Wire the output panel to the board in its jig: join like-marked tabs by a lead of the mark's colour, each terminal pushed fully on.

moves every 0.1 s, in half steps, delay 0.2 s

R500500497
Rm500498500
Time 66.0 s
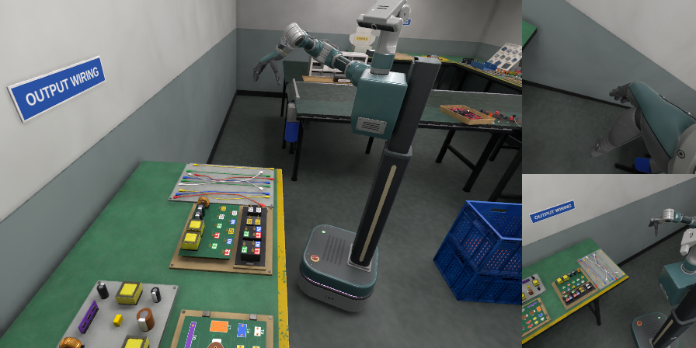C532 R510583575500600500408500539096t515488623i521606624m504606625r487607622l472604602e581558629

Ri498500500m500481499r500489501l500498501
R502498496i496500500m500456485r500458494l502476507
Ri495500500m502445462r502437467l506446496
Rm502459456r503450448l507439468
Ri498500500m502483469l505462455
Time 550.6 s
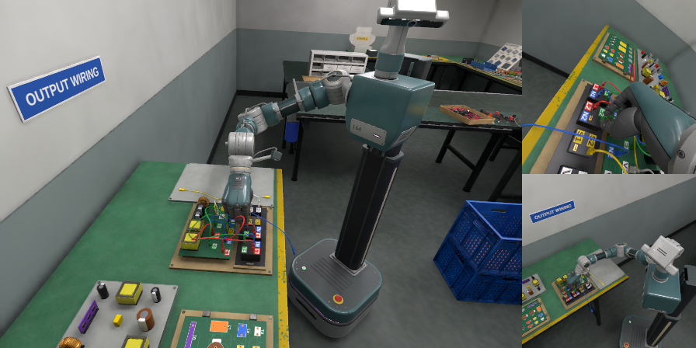C532 R496637398512599493485495401007t515531624i515563626m506543572r490540563l479539558e498605506

R523436500i500498499r500500502l500500501
R543430510502498503500i500497500r500500502
R564434524503496510500i500498500
R580452542506494518500
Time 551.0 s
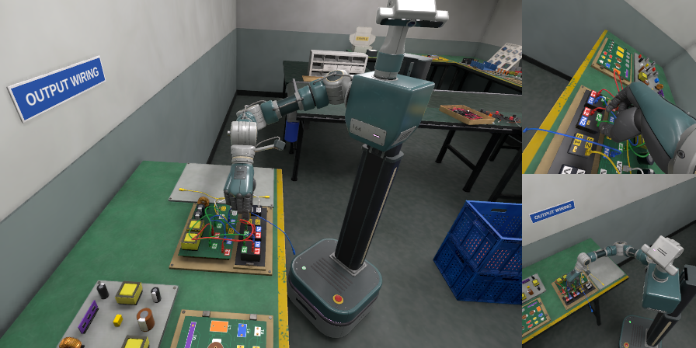C532 R500626398511599493486495401010t515529624i515566625m506543574r490540565l479539560e496601504

R588474555510492525500i500499500
R589498560509490528500
R586524555510490525500
R580548544507492519500
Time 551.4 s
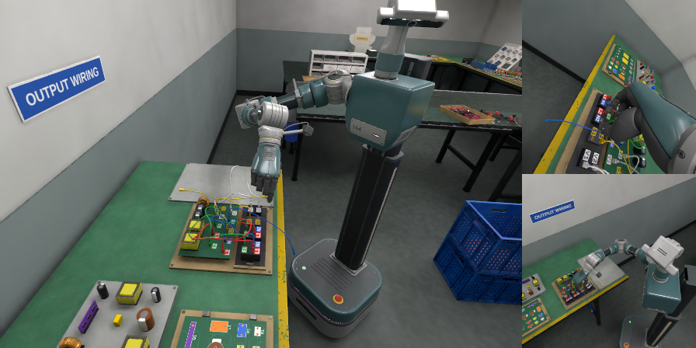C532 R517619409494600498492498400010t515529624i515565625m506543574r490540566l479539560e495598507

R569570527e515532506
R558586516502498503500
R553592510
R543580507
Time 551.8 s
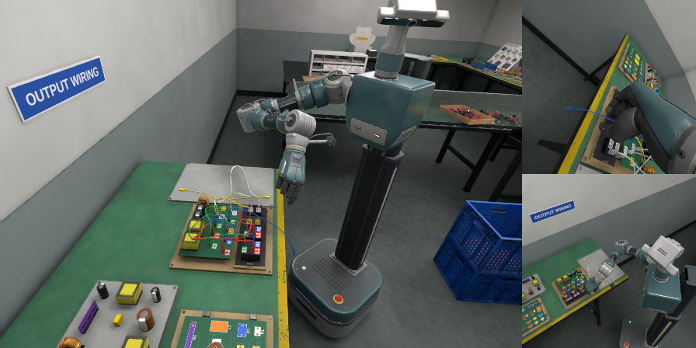C532 R531633416484599501495501400010t515529624i515565626m506543574r490540566l479539560e498605508

R525542503
R508512501
hold
hold
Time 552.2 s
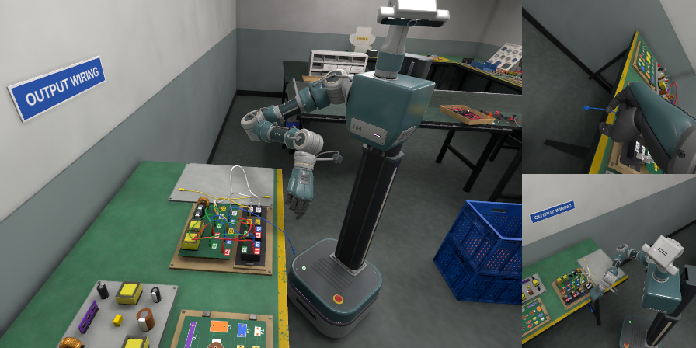C532 R536644417484599502496501400010t515529624i515565626m506543574r490540566l479539560e501611509

R509524485498504514500
R515550473498508527500
R520562467497508532500
R517560467497508532500e532540450
R518562468497508532500e534538449
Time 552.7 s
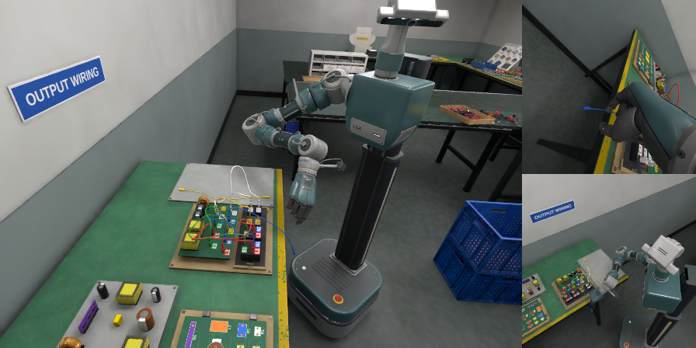C532 R537651413472596502492500400010t515529624i515565626m506543574r490540566l479539560e506618502

R517560469497508532500e536536452
R510558474496506528500e534532466
R503554480497506520500e527524479
R493544491499504511500
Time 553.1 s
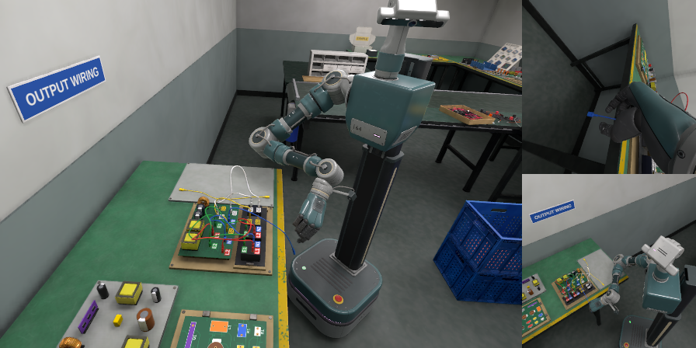C532 R540664407451587502487495401010t515529624i515565626m506543574r490540566l479539560e513625492

R488530497
R490516500
hold
R503500500
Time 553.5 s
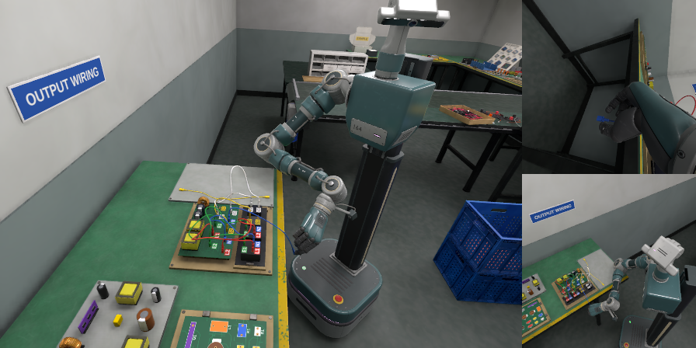C532 R537672405445583503485493401010t515529624i515565626m506543574r490540566l479539560e515627492

hold
hold
R497504500
R493510501502502499500
hold
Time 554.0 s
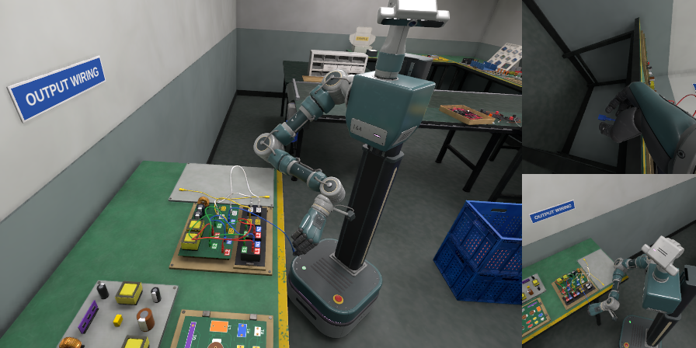C532 R537672405445583502485493401010t515529624i515565626m506543574r490540566l479539560e515627493

hold
hold
R498500501t500505500i501495500
R496502501
Rt500505500i500494500
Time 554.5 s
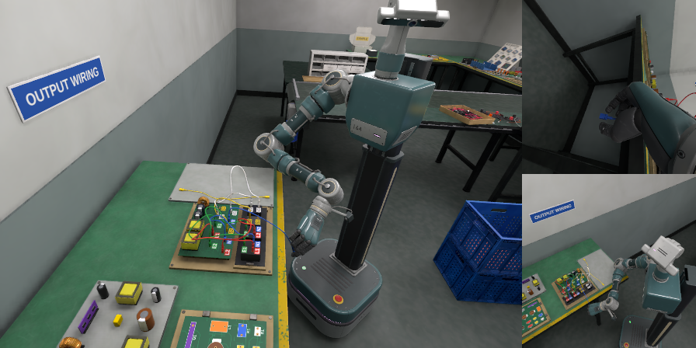C532 R536674405446584504484494401010t515529624i515565626m506543574r490540566l479539560e515627493

Rt500505500i500494500
Rt500504500i500494500
Rt500501500i500496500
Rt501505498i501494498l500500499
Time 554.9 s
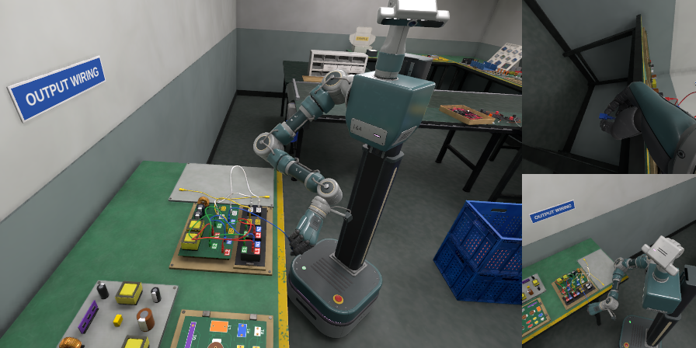C532 R535674405446584504484494401001t515535625i516558626m506543574r490540566l479539560e515627493

Rt501509497i502491496m500500497r500500497l501500497
Rt501511496i502490496
Rt501512496i502490496m500500497r500500497l501501497
R504494502499500498500t501513496i501488496m500500497r500500497l501500497
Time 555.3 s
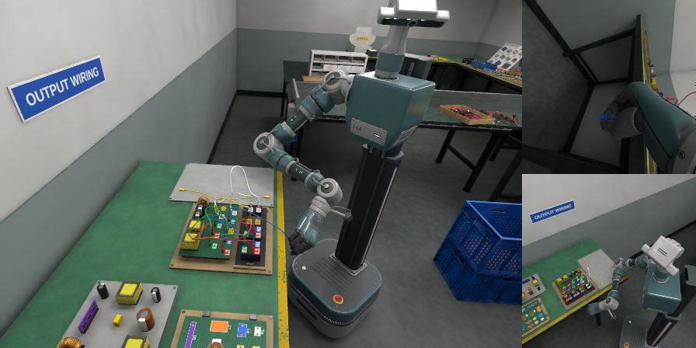C532 R535674405446584504484494401000t515535624i516556626m506543572r490540564l479539558e515627493

R508460517492498496500t502513496i502487496m500500497
R513422530487496493500i502487495m500500497r500500497l500500498e474478535
R514402537483496491500m500500497r500500497l500500498e469472542
R508400537481496489500t501513496m500500497l500500498e469468542
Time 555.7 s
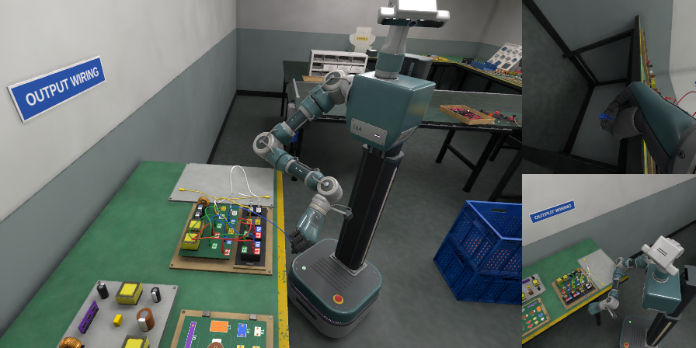C532 R536668407447585500485491402000t515536624i516556626m506543569r490540561l480539555e512625497

R493400531483496491500m500500497r500501498l500501498e467462546
R477402526484496492500e464454548
R459408516484496492500m500501498e463446554
R445420507485496491500m500501498r499501499l500501499e465440560
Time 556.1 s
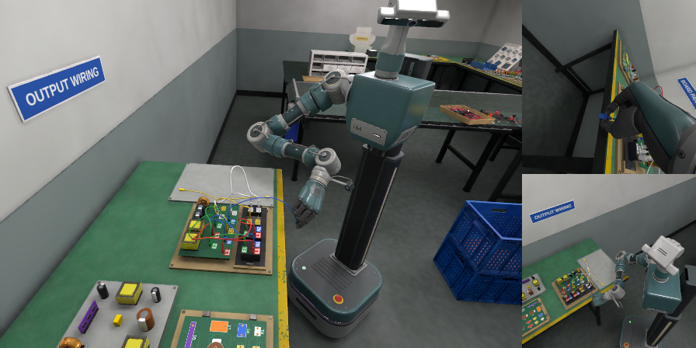C532 R536647414454588486487478403000t515535624i516556625m507544565r490540558l479540552e505617507

R429446487487496493500e474446555
R419476467488496494500e483458543
R413500453489498496500i502487495r500501499l500501499e489472529
R414512451491498495500
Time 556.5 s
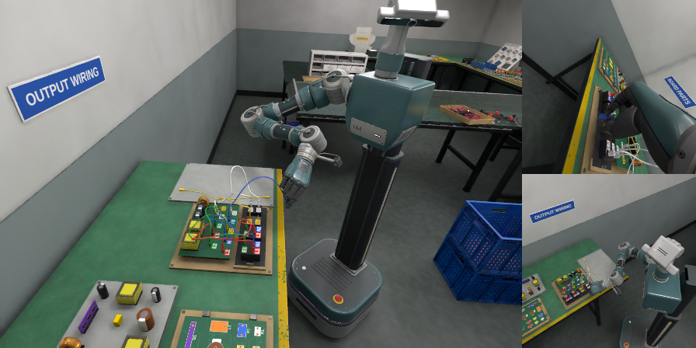C532 R523633413460588476489469406000t515535624i516556625m507545563r490541557l478541551e499606518

R423514453
R435512462497500500500
R454510473
R469506483498500501500
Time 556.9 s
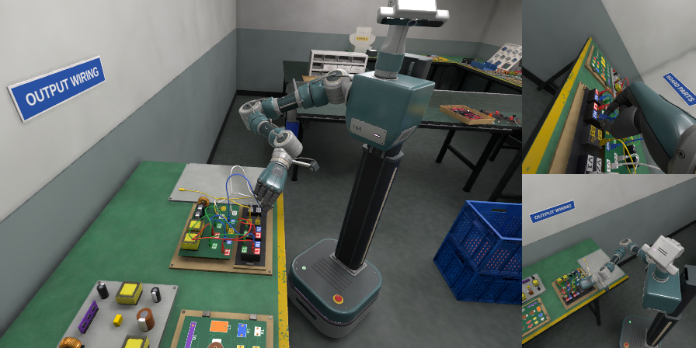C532 R505635403463588471489465407000t515535624i516556625m507545563r490542556l478542551e498604518

R485502491
hold
hold
hold
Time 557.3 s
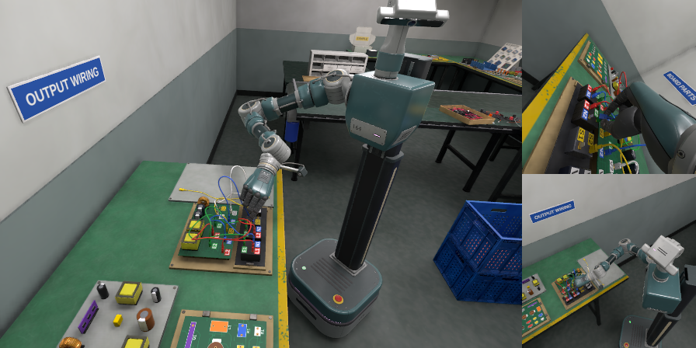C532 R499636400463588470489464407000t515535624i516556625m507545563r490542556l478542551e498603517

R509512495
R514522492
R511518491
R505508496499500498500
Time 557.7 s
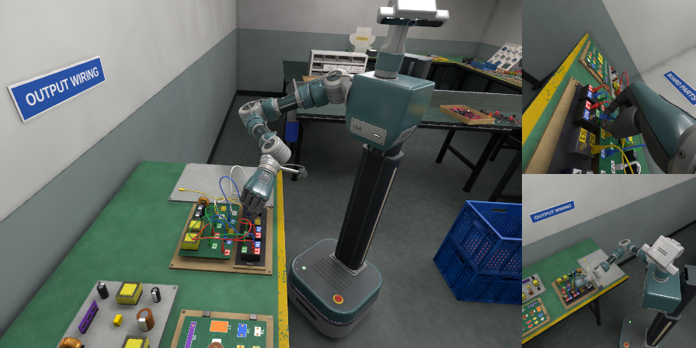C532 R500638399463588470489464407000t515535624i516556625m507545563r490542556l478542551e499605516

R504502499500496487500
R504500502500492477500
R503498500501492472500
R504498499501492469500
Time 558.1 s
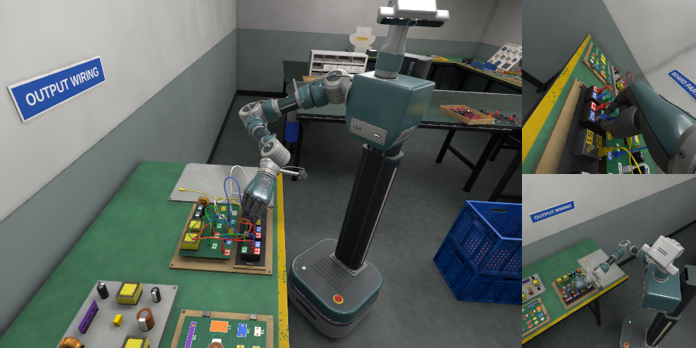C532 R501639399471591469488465407000t514536624i516556625m507545563r490542556l478542551e498604517

R506498501501492469500
R506498501500492470500
R506500498501492472500
R506500498501492472500e489470499
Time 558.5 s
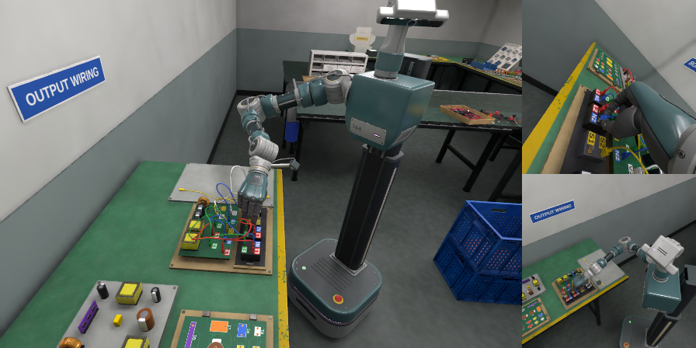C532 R502639399494595468486468406000t513536624i516556625m507545563r490542556l478542551e496599518

hold
R504502499499498493500
hold
hold
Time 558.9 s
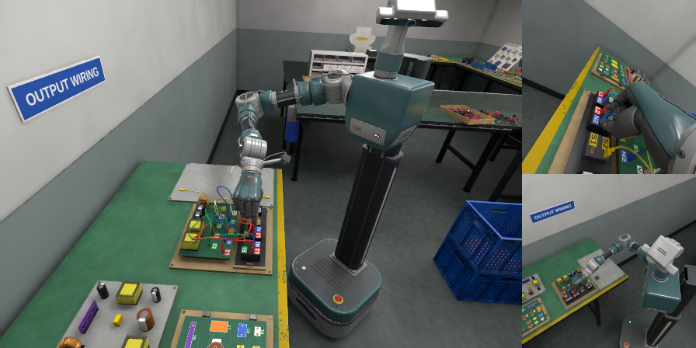C532 R502639399508595468485470406000t512536624i516556625m507545563r490542556l478542551e495595518

hold
R506504498
R507506499
R507508499
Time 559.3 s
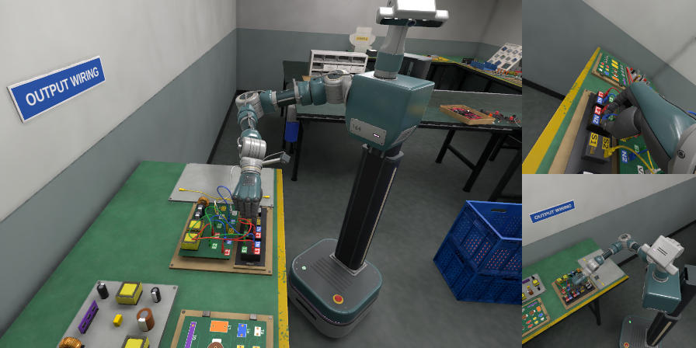C532 R502639399508594468485470406000t512536624i516556625m507545563r490542556l478542551e495595518

R507512499
hold
hold
hold
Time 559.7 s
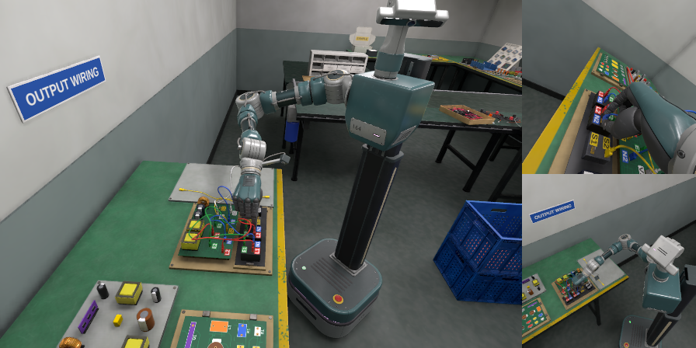C532 R502640399508594468485469406000t512536624i516556625m507545563r490542556l478542551e495595518

R504502499t504512496i502488495r500501500l500500501
R503498500t503506498i501494498m500500502r500500503l500500503
Rt503500500i500502500m500499508r500498508l500499505
R506500501501500502500t502498500i499504500m500499506r500498506l501498504
Rt502498500i499504500m500500504l500499503
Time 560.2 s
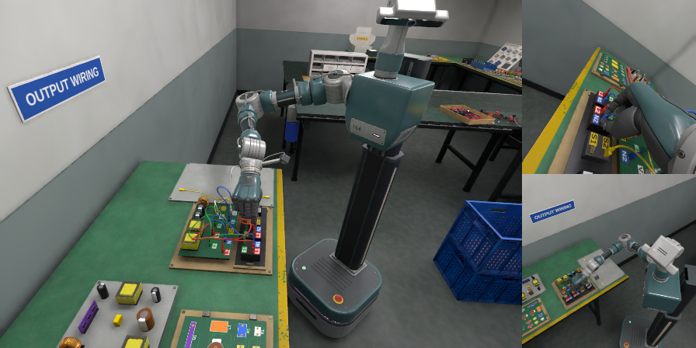C532 R502639399508595468485470406000t513535624i516556625m507544564r490542558l478542552e495595518

Rt502498500i499503500m499500504r500500502l500500503
Rt501499500i500501500m499500504r500500502l500500502
Rm499500505r500500502l500500502
Rm500501506r500500502
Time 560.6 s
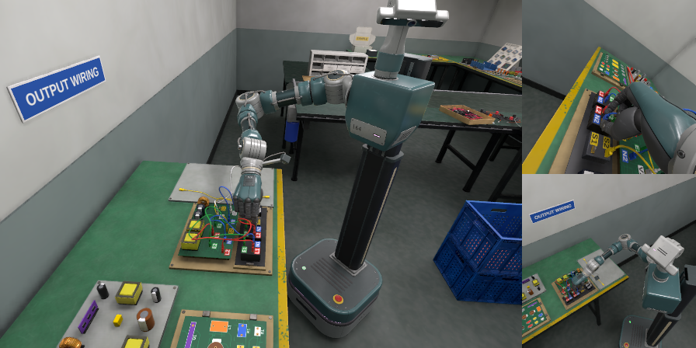C532 R502639399508595469485470406004t515533624i515561625m506543571r490540564l478540557e495595518

R502498499503500500500
R500494497516500498500l501499501
R499488493528500496500m500500501
R501486492533500497500
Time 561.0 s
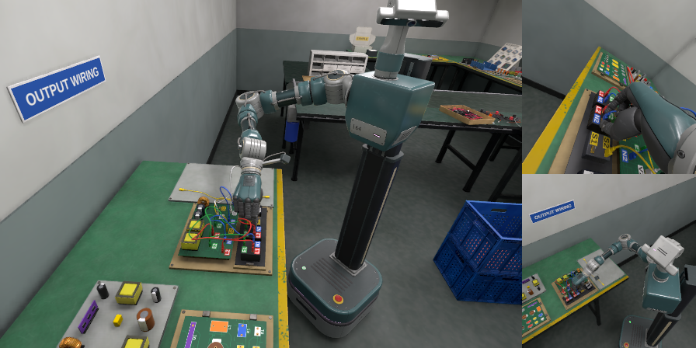C532 R502639399508595471485472405004t515533624i516561625m506544577r490540566l478540559e494593517

R501486494533500497500
R500490497
R502494499507498499500m500500498
hold
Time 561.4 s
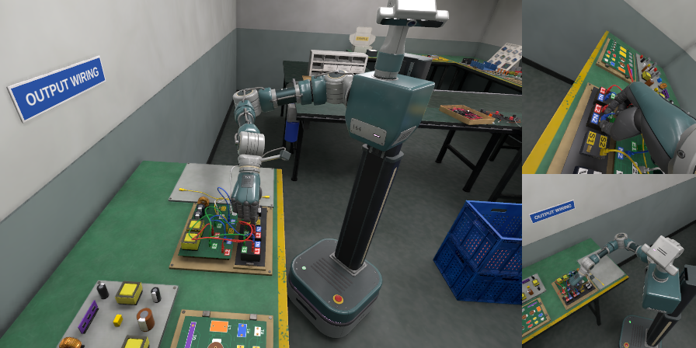C532 R502637398511599493485494401004t515533624i516560625m506544578r490540566l479539559e492588508

R503498500500500500500m500500498
Rm500499498
hold
hold
R503498498497500500500t500503500i500498500
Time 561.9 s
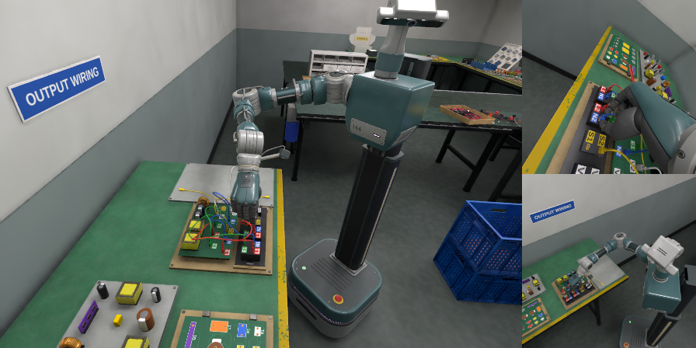C532 R501637399511599494485496401003t515533624i516560625m506543575r490540566l479539559e492588508

R505498496t500504500i500496500
hold
Rt500504500i501496500
Rt500504500i501496500
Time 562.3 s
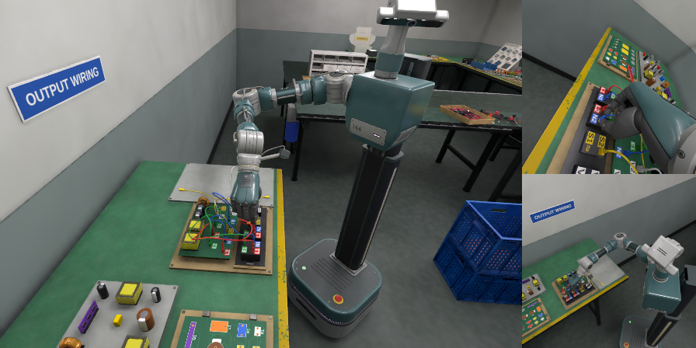C532 R502636398511599493485494401000t515536624i516557625m506543574r490540566l479539559e492588508

Ri500501500
R503502500t500503499i500496499
R503506500t500508497i501491497m500500498r500500498l500500498
R503508500t501511496i502487496m500500497r500500497
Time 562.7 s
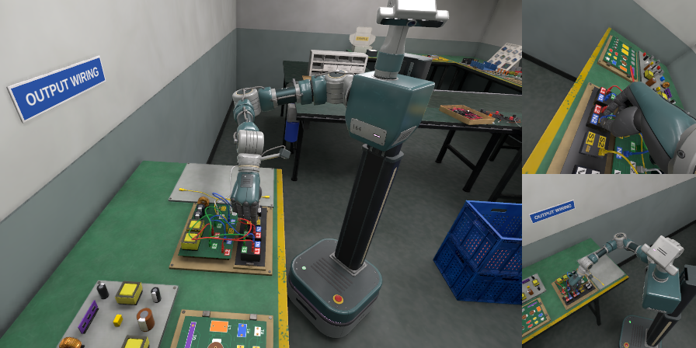C532 R502637398511599493485494401000t515538625i516556626m506543574r490540566l479539559e492588508

R503510500m500500497l501500497
R503514500m500500497r500500497
R504516502m500500497r500500497l501501498
R504520502m500500497r500500497l500500498
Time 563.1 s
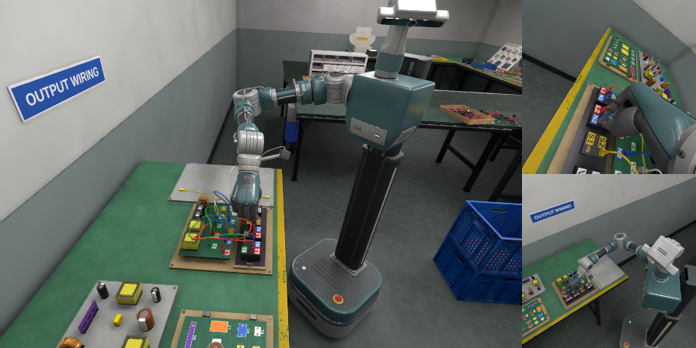C532 R502637398511599492485494401000t515539624i516554626m506543571r490540563l479539556e492588508

R502522503
R502522503m500500497r500500497l500500498
R502522503
Rm500500497r500501497l500501498
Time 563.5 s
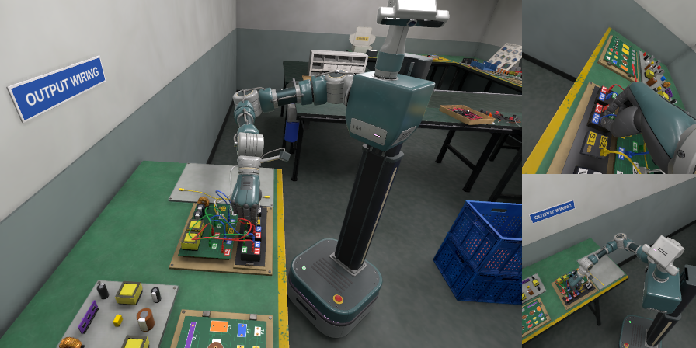C532 R502638398511599492485493401000t516539624i516554626m506543567r490540560l479540554e492589508

R502522503
Rm500501498l500501498
Rm500501498r499501499
R504520502503502500500i502489496
R504508502t500506498i501493497m500500502r500500501l500500501
R503496500t500499500i500500499m500498504r500499506l501498505
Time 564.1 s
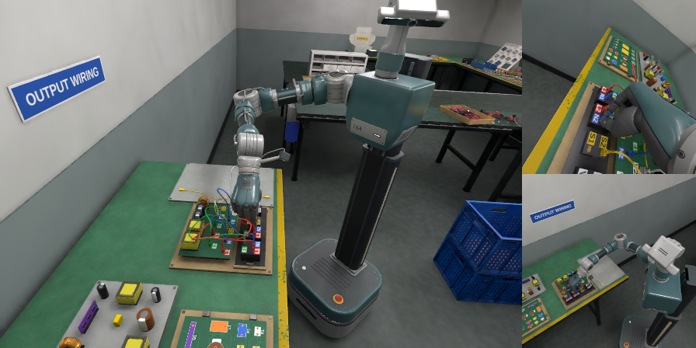C532 R502638398511599491485493401000t516539624i516554626m506544564r490541557l478541551e492589508

R503494500t499495501i499505500m500499505
Rt499495500i499506500m500500508l500499507
R502496503t499495500i499506500r500500502
Rt500498500i499505500m500500505r500500502
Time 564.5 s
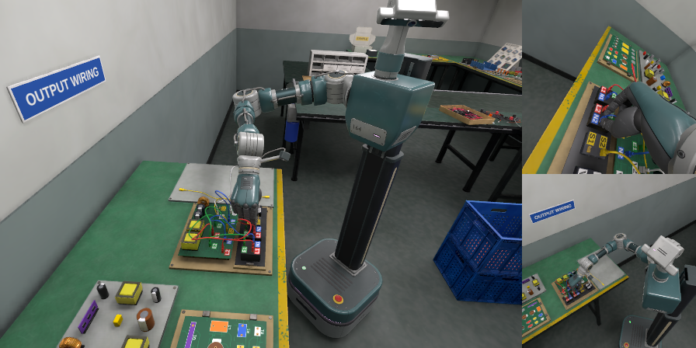C532 R502638398511599493484494401000t515536624i516557625m506543568r490540562l479539556e492589508

Ri499505501m500500502r500500502
Rr500500502
Rr500500502
hold
R502498499
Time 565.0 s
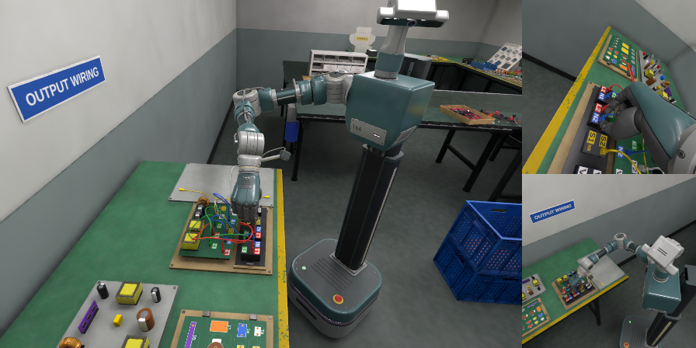C532 R502638398511599492484494401004t515533624i516561625m506543574r490540565l478540560e492589508

R503488500
R502474499e496482501
R501454494
R501446492i500499500
R504462495i500498500
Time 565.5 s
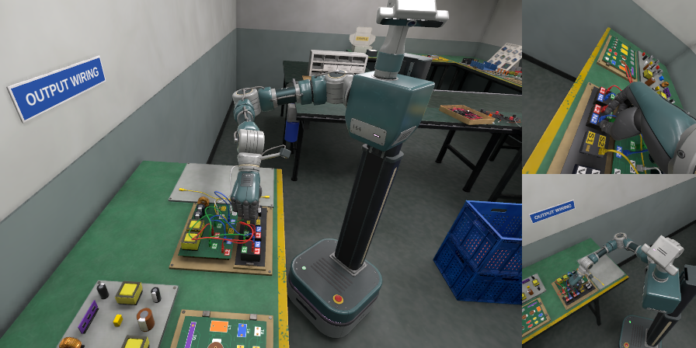C532 R502634398511599492484494401005t515533624i515563626m506543574r490540566l478540560e491586508

hold
R503498500
hold
hold
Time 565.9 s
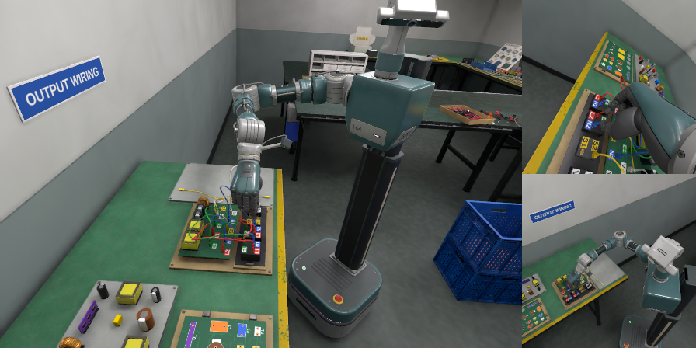C532 R502628397511599492484494401004t515533624i515561626m506543574r490540566l478540560e491584507

Rm499498500r500498500l501499500
Rm499501503r500500503l501500502
Rm499501503r499500503l500500502
Rm500501503r499500503l500500502
Rm500501503r499500503l500500502
Rm500501503l500500502
Rm500501503r500501503l500500502
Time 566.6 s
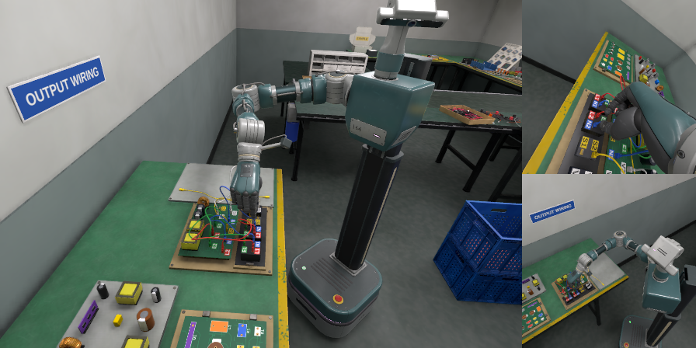C532 R502628397511599492484494401004t515533624i515561626m506544578r489539570l479539562e491584507

Rm500501503r500501503l500500502
Rm500501503r500501503l500500502
Rm500501503r500501503l500501502
Rm500501503r500501503l500501502
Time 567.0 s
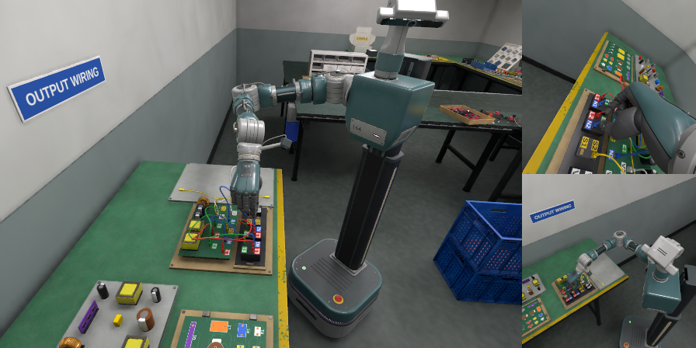C532 R502628397511599492484494401005t515533624i515561626m506545583r489540574l478539565e491584507

Rm500501503r500501503l500501502
R503492498m500502503r500501503l500501502
R504458495m500501503r500501503l500501502
R501418492r500501503l500501502
R494402502501498502500m500500502r500501503l500501502
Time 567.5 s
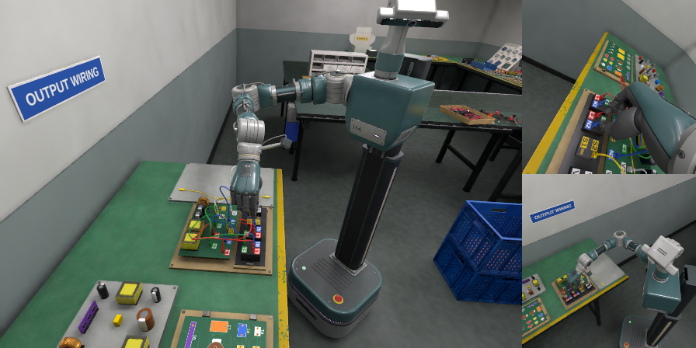C532 R502626397511599493484494401006t515533624i515561626m506547586r489542578l478540568e491582506

R485410519m500500502r500501503l500501502e495456514
R470442549502496503500r500501503l500501502e498468540
R458474573502494506500m500500502r500502503l500501502e502484564
R451498586503494508500r500502503l499501502
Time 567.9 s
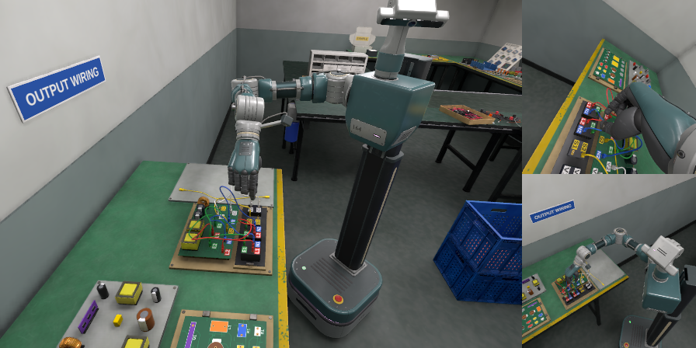C532 R499607399510599493485494401006t515533624i515561626m506547589r489543582l478542570e490574509

R452508588505496506500m500500502r500502503l499501502
R452514585506496505500r500501502l500501502
R452514585505494506500m500500502r500500502l500501502
R451512586504494505500l500501502
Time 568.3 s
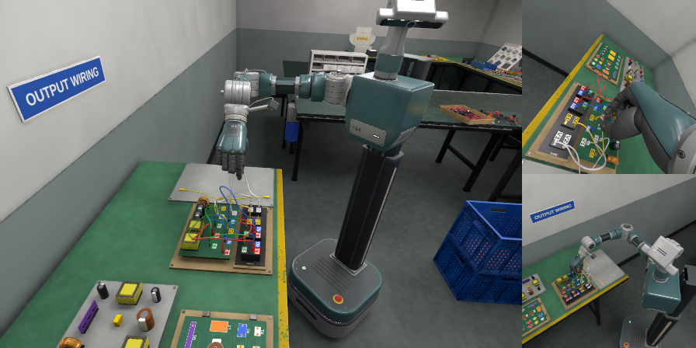C532 R488607418506600496489497401006t515533624i515561626m506547591r489545585l477543573e492574526

R452512588504494505500m500500502r500500501e524496570
R451510586505494506500r500500501l500500501
R456510580505496506500m500500502r500500501l500500501
R472506549r500500501l500500501
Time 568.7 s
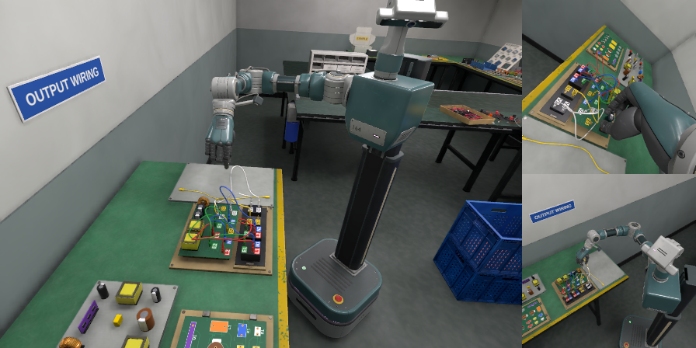C532 R477610437502600499494499400005t515533624i515561626m506547593r489545587l477544575e497574541

R492502516501498502500m500500502r500500501l500500501
Rr500500501l500500501
Rm500500502r500500501l500500501
Rr500500501l500500501
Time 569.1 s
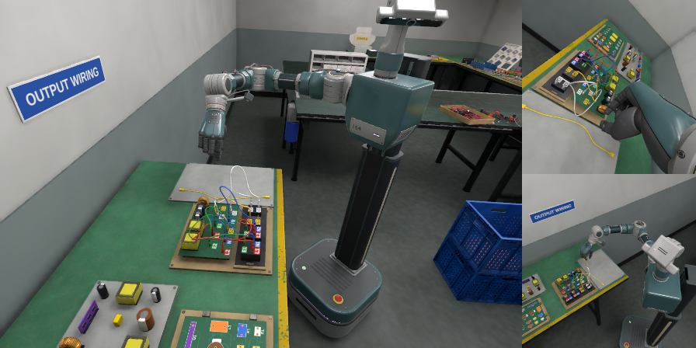C532 R471611445500600500496500400005t515533624i515561626m506546595r489545588l477544576e499574545

Rm500500502r500500501l500500501
Rr500500501
R499502498500500503500m500500502r500500501l500500501
R494508495501500507500r500500501
R487516493500498513500m500500502r500500501l500500501e499518496
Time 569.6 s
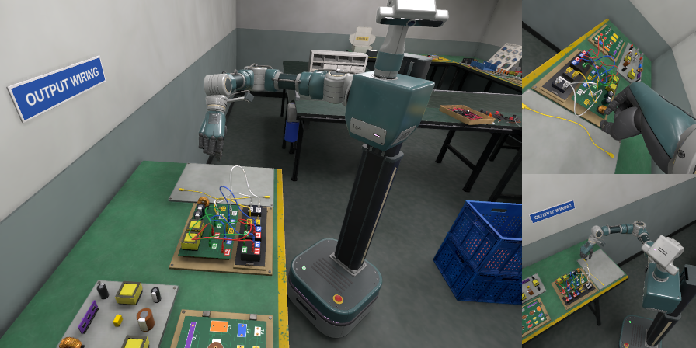C532 R471611445500600500496500400005t515533624i515561626m506547598r489545590l477544578e499574545

R480520490499498518500r500500501l500500501e499532493
R474524490499498521500m500500502r500500501e502536496
R470528490498498524500r500500501l500500501e502538493
R465532491496500528500m500500502r500500501e505544494
